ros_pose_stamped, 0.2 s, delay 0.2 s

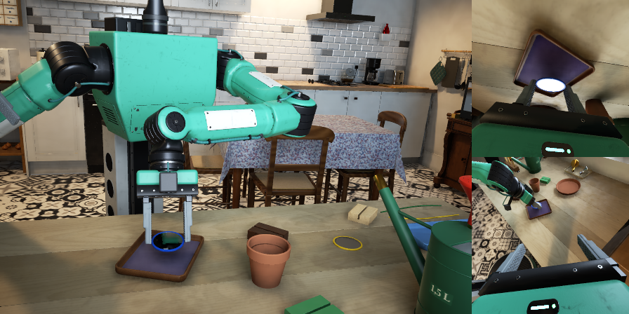R 316 -473 228, 65 40 -65, 54 -84 3, 110. L 564 -231 41, 41 -20 -89, 42 91 -1, 59. Base. Camera 1143 -542 379, -76 60 -27, 61 79 5
right_pose: {position: {x: 0.3155, y: -0.4726, z: 0.2285}, orientation: {x: -0.869, y: -0.261, z: -0.406, w: 0.106}}
right_gripper: {position: 0.1100}
left_pose: {position: {x: 0.5637, y: -0.2315, z: 0.0410}, orientation: {x: 0.208, y: 0.949, z: -0.054, w: 0.230}}
left_gripper: {position: 0.0588}
base: {forward: 0.0000, left: 0.0000, turn_left: 0.000}

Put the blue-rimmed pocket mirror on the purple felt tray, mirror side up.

right_pose: {position: {x: 0.3156, y: -0.4729, z: 0.2284}, orientation: {x: -0.869, y: -0.262, z: -0.406, w: 0.106}}
left_pose: {position: {x: 0.5633, y: -0.2380, z: 0.0326}, orientation: {x: 0.210, y: 0.955, z: -0.045, w: 0.205}}
left_gripper: {position: 0.0491}
base: {forward: 0.0001, left: -0.0002, turn_left: 0.000}
